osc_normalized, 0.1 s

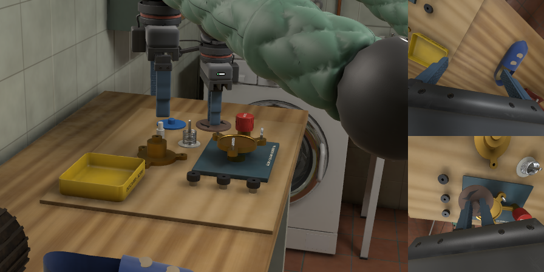R 627 -336 124, 0 0 -100, 2 -100 0, 17. L 764 -57 248, 0 0 -100, 0 100 0, 110. Camera 854 987 553, -15 -93 -33, -99 14 4

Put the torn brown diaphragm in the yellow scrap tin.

[0.160, 0.063, -0.002, 0.000, 0.000, 0.000, 0.78, 0.003, 0.000, -0.002, 0.000, 0.000, 0.000, -1.00]
